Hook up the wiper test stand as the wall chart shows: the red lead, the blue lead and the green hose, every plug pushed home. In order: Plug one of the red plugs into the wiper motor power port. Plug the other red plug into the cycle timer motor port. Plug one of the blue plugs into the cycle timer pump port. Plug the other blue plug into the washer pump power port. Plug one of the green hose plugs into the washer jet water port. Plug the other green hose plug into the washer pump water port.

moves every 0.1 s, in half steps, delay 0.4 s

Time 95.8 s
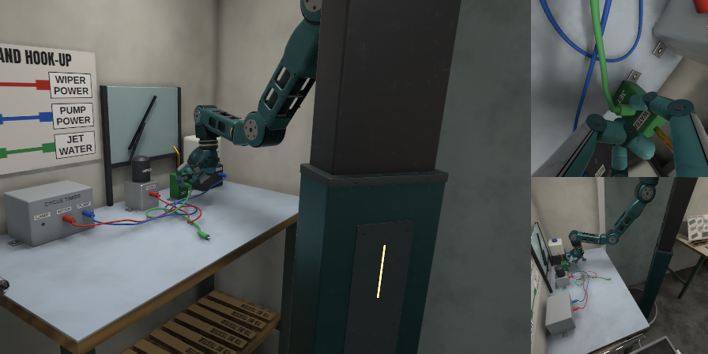C514 R441583551452584527430445545034t500529606i521512648m480512648e502527495

hold
Rt500500501
hold
R500496500t500500502
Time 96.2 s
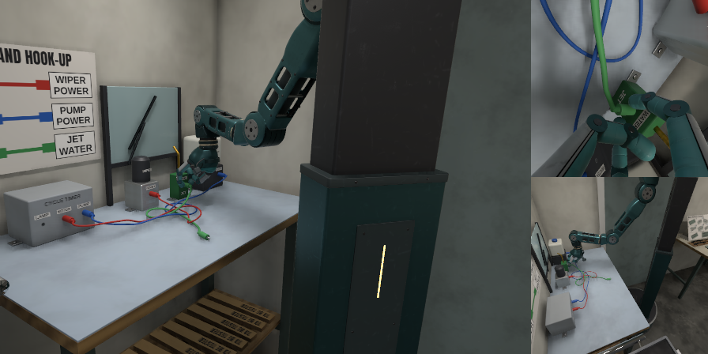C514 R441583551452583527430445545033t500530604i519511652m481511652e502528495

R504482496
R510466493502496502500
R521464479508484508500
R528472467513468513500
R530480460513456513500
R526486457510448509500
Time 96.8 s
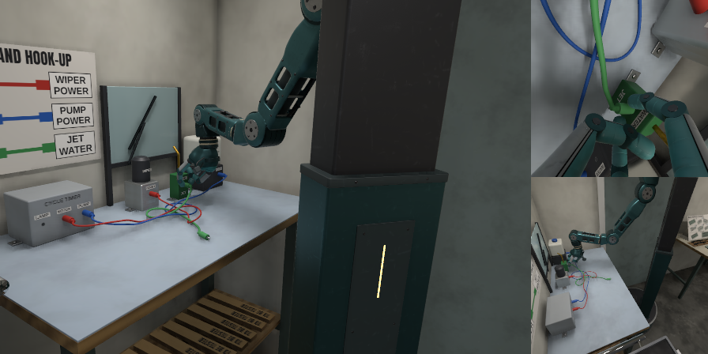C514 R441582550452583527430445545032t500530606i519511652m481511652e502528495

R522492457508446504500
R520496459506446502500
R518496461504446500500
R516496461504446498500
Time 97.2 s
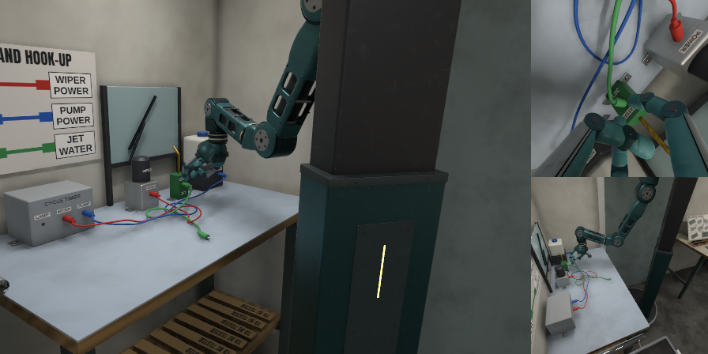C514 R446575544441578522427437525032t500530606i519511652m481511652e510534488

R516498459504446498500
R514500459502444498500
R512500459502444496500
R512500461502446496500
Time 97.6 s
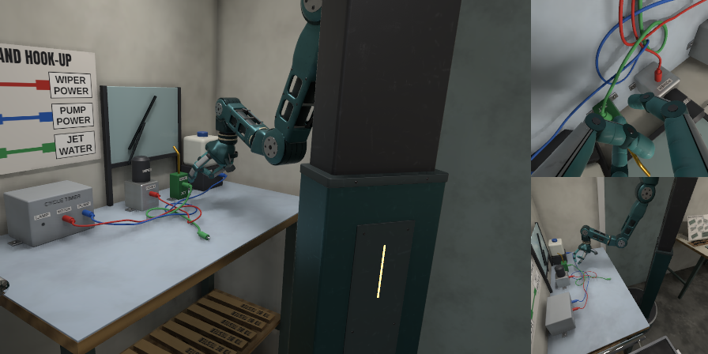C514 R450573534435576500425435492032t500530606i519511652m481511652e515536484

R510502460500446496500
R510502458500446496500
R508502458500444496500
R508504458498444496500
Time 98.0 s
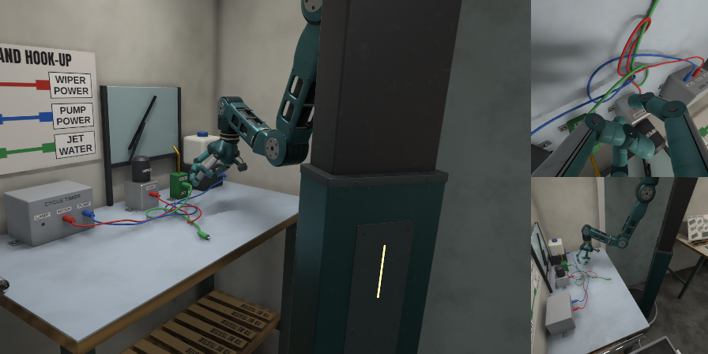C514 R453573525441577476433437461032t500529607i519511652m481511652e516537483

R508504458498446496500
R508504458498446496500
R506504456498446496500
R504506454498446498500
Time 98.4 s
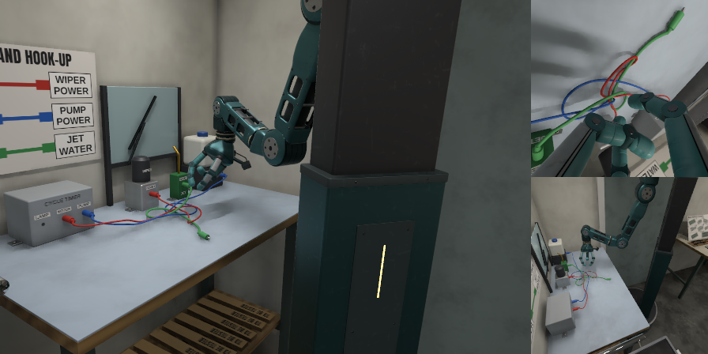C514 R456574516457579456452439437032t500530606i519511652m481511652e514536483

R506506454500446500500
R506508454502446500500
R506508454504446502500
R507508452504446502500
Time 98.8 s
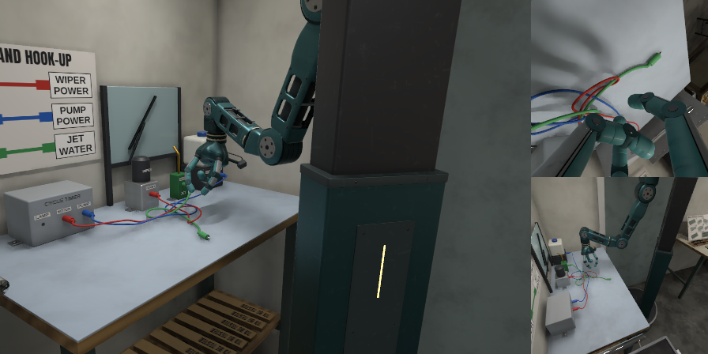C514 R458575506481579442479439424032t500529607i519511652m481511652e511536482

R507508452504446502500
R507510450504446500500
R507512450504446500500
R507514450506448500500
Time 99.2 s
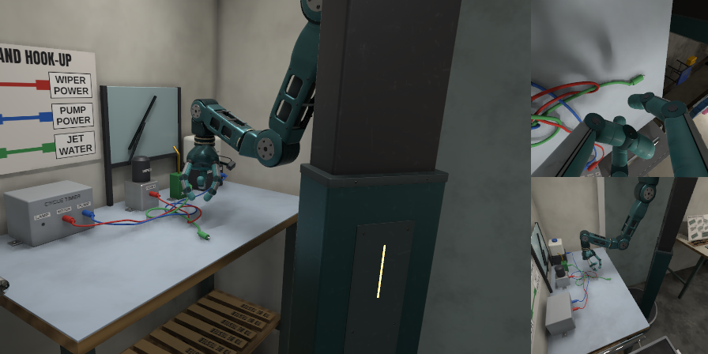C514 R460576496505580440511440421032t500530606i519511652m481511652e510536478

R507516452504452502500
R506518458504456502500
R506520470502468500500
R503520480502480500500
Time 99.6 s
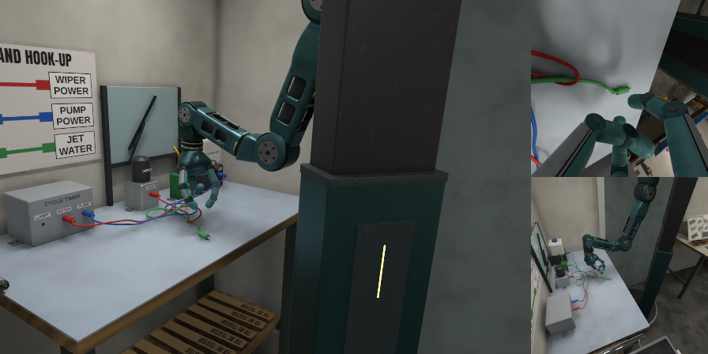C514 R462579486528582450542443430032t500530606i519511652m481511652e510537473

R503512490500490500500
hold
hold
hold
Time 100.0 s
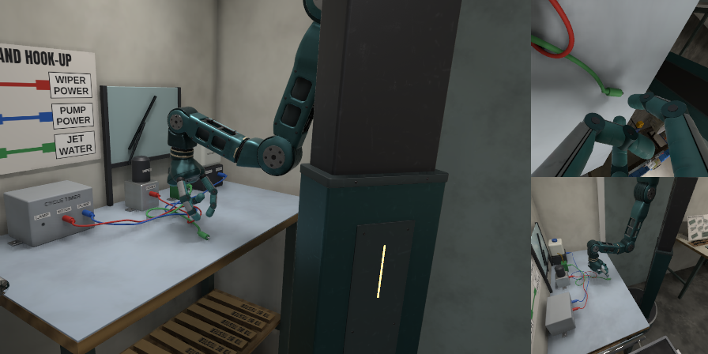C514 R463582478541584464563445445032t500530606i519511652m481511652e512539468

R498514502498506496500
R498530504494510494500
R500536504492510494500
R500534504494508494500
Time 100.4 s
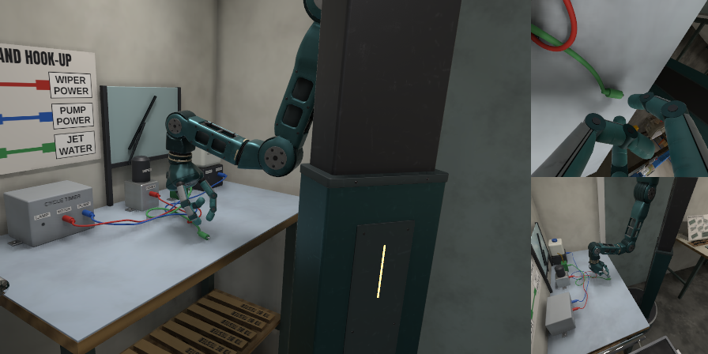C514 R464584476543584466565445448032t500530606i519511652m481511652e512539467

R500528502
R500522500
hold
hold
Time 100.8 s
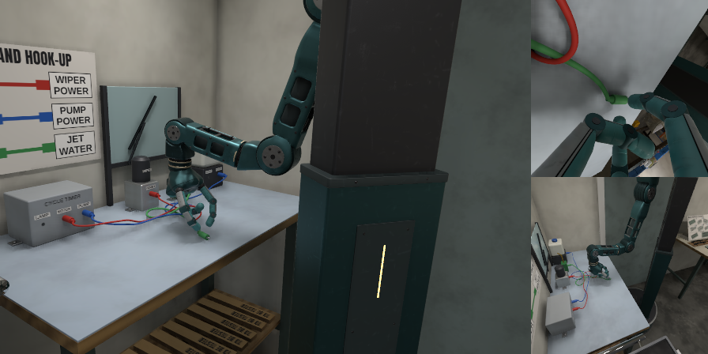C514 R464589477544581461560441446032t500529607i519511652m481511652e511538468

R500500500
hold
Ri492495501m508495501
Ri483490491m517490491
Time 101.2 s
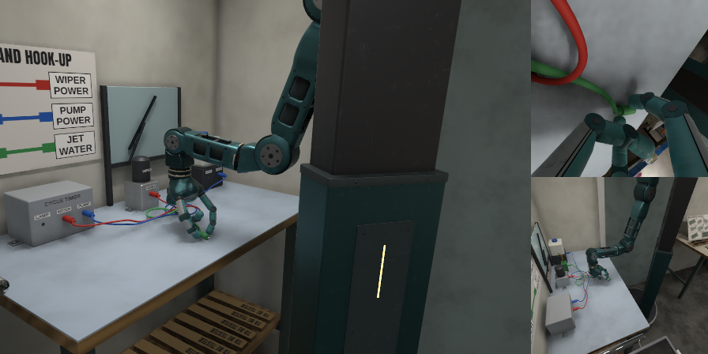C514 R464594477545579459558439446032t500530606i519511652m481511652e510538469

Ri483490491m517490491
Ri483490490m517490490
Ri484491489m516491489
hold
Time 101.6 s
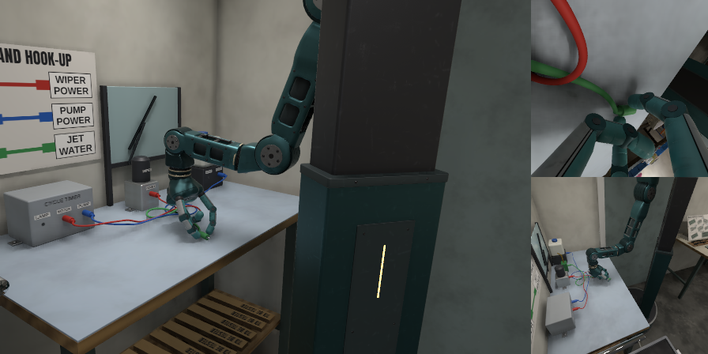C514 R464594477545580459558439446030t500529607i518510653m482510653e510538469

hold
Rt500500499i484491490m516491490
Rt500500498
hold
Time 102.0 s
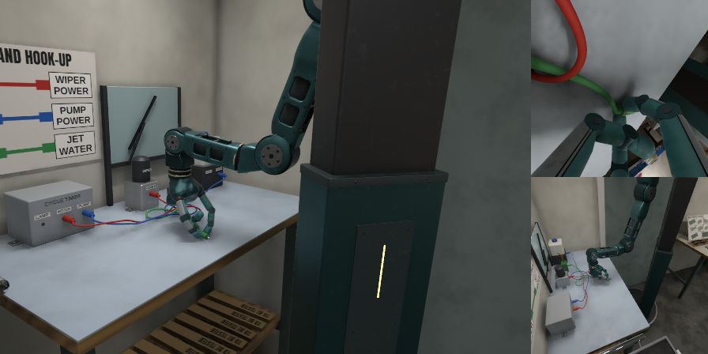C514 R464594477545580459558439446022t500530607i512507651m487507651e510538469

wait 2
R500482502500502500500
R500462506498506500500
R499454516496518498500
R499454524496528496500
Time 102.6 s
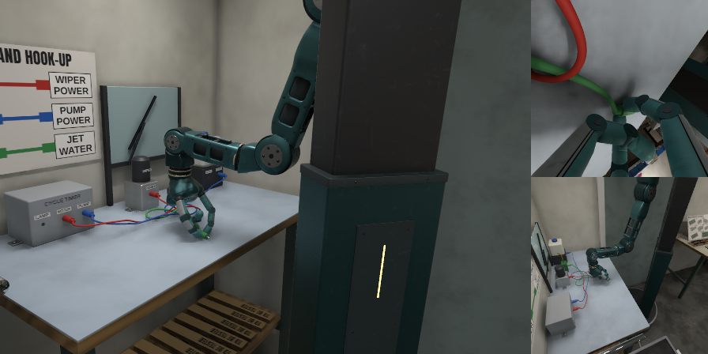C514 R464594477545580459558439446022t500530605i512507650m487507650e510538469

R499464524496526496500
R499476516496518496500
R500488508
hold
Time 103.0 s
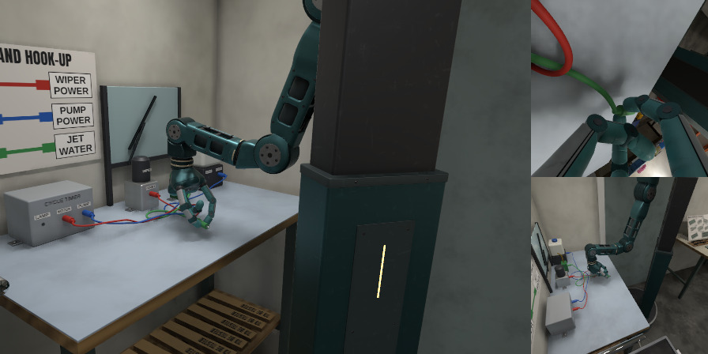C514 R464586479541578454553438442022t500529605i512507650m487507650e510538470

hold
hold
R500496506500510502500
R501490514500524504500
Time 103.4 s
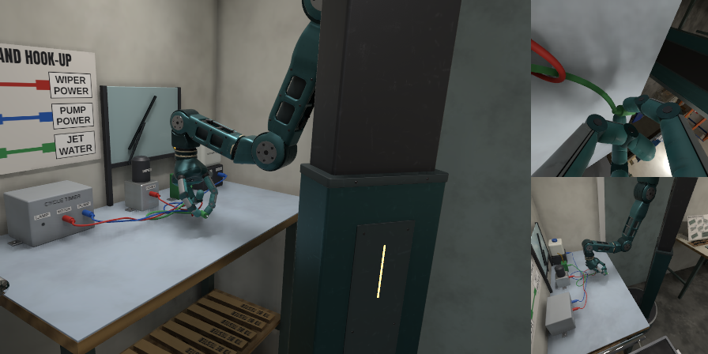C514 R463582482537577448545436438022t500530605i512507650m487507650e508537473

R503482524502538508500
R504476530501548510500
R504474534501554512500
R504474534503554512500
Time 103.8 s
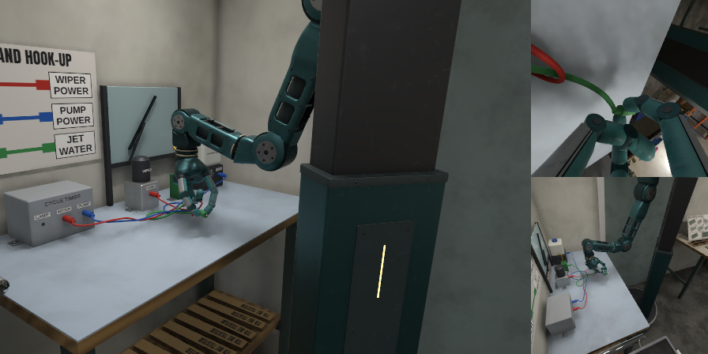C514 R463581482534577446542436435022t500530605i512507650m487507650e509537473

R504474534503554512500
R504474532501554512500
R504474532501554512500
R502474532501554510500
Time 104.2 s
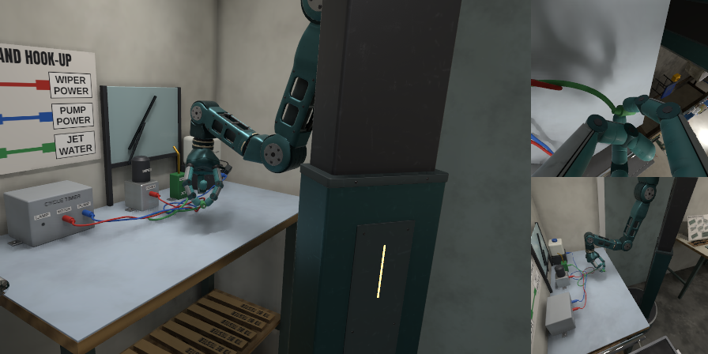C514 R463576489507579440521440423022t500530605i512507650m487507651e514538474

R502474532501556510500
R504476530501556512500
R504478530501554512500
R504480530499554510500
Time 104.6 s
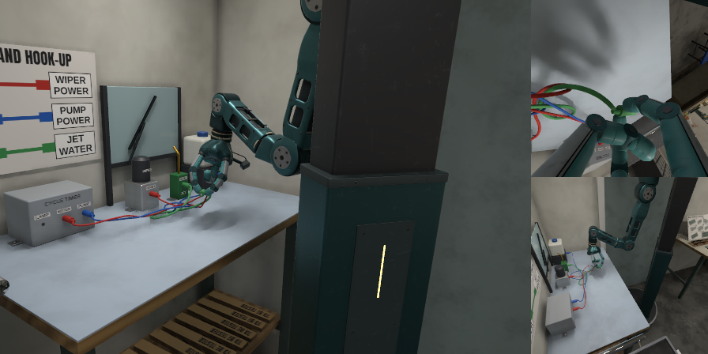C514 R463570496476580445494442419022t500530605i512507650m487508651e520540473

R504486532498554508500
R506494532496554508500
R506498532492556508500
R506502532490556507500
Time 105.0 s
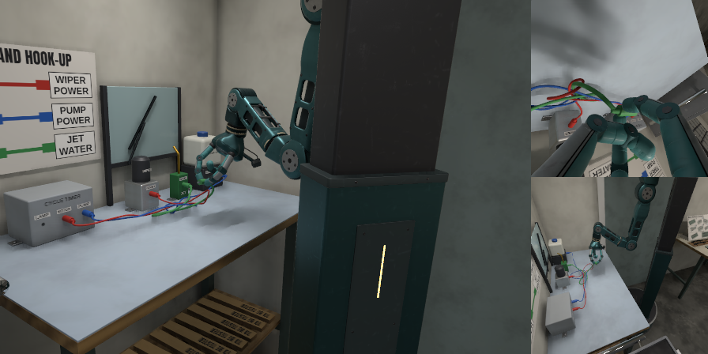C514 R463565503449577461467441426022t500529605i511507650m487508651e526541470

R506504532490554505500
R506506532490554505500
R508506534488554505500
R508506540488554505500
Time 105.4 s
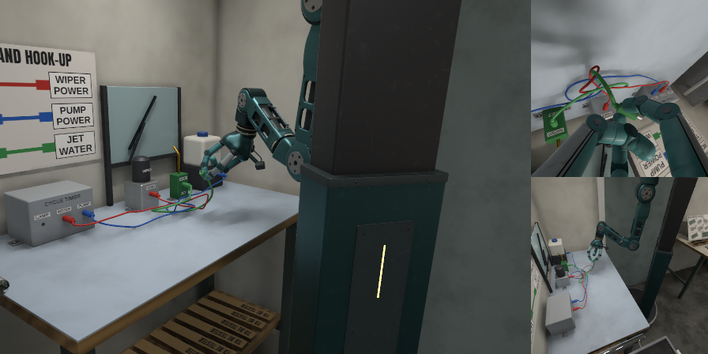C514 R464564511433572482445435448021t500530605i511506650m488507650e529542467

R509508559490554505500
R510512575490550503500
R509514585490542499500
R509512591492534498500
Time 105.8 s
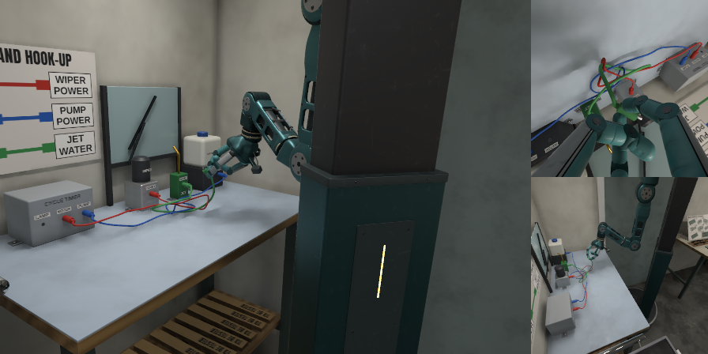C514 R465565519427568505433429479021t500530605i511506650m488507650e531542464

R511512591492528496500
R511512591492526496500
R509512589490524495500
R505512586488524495500
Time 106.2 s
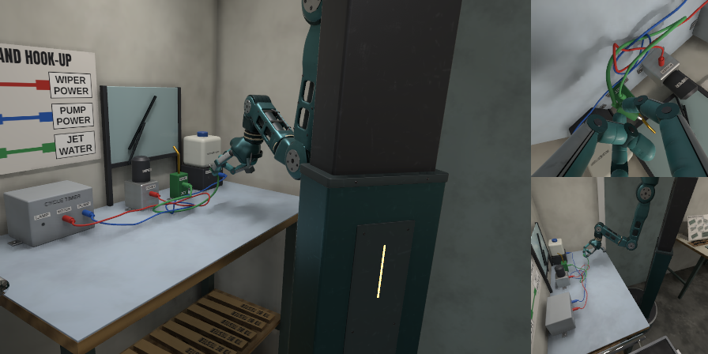C514 R468567535431568524432427507021t500529605i511506650m488507650e528541469

R498514580490520495500
R492514572492516496500
R487514563494512498500
R483514555496508498500
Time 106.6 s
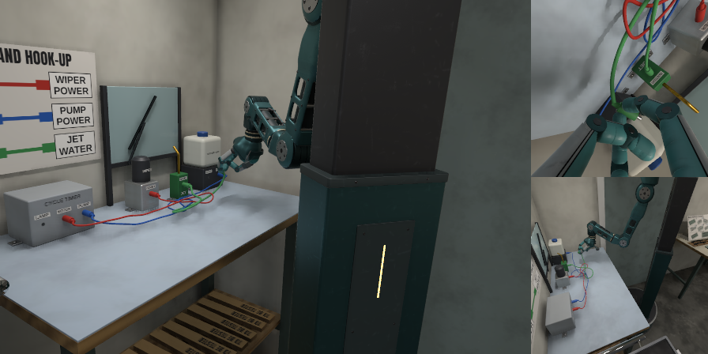C514 R470570555438572531433430525021t500530605i512507650m489506650e523538483

R484512545498506500500
R488508533
R495502518500502500500
hold
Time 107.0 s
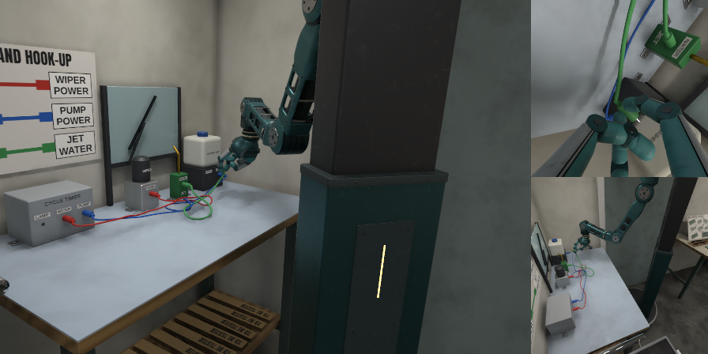C514 R468574569442575533435434537021t500529605i512507650m489506650e518532497

R500500500
hold
R502502498
R513508489500500498500
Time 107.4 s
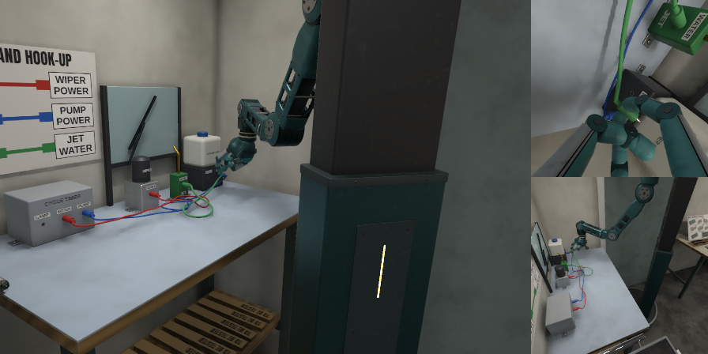C514 R466575575443575533436434539021t500530605i512507650m489506650e515528503

R527518477
R538530468498500498500
R542540462498498498500
R534550466
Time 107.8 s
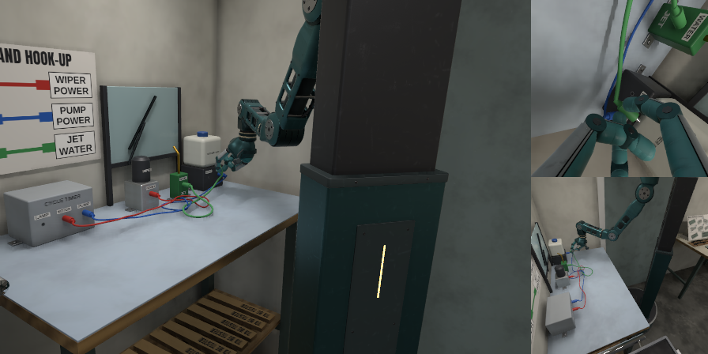C514 R467575575443575534436434539021t500530605i512507650m489506650e515528503

R521554475
R505546488
R492534500
R486522505
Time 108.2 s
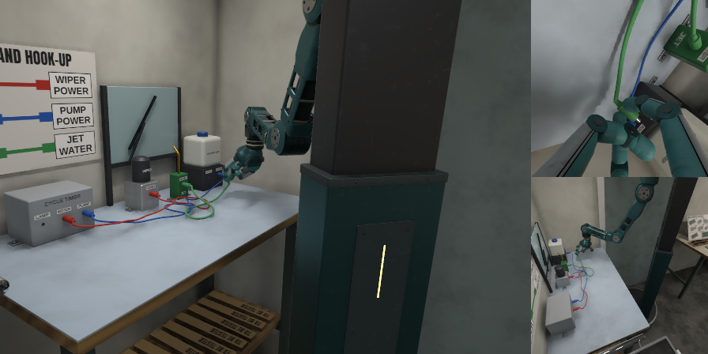C514 R474583568444577532434436539021t500530605i512507650m489506650e519533496

R484514507
R483510509
R485508509
hold
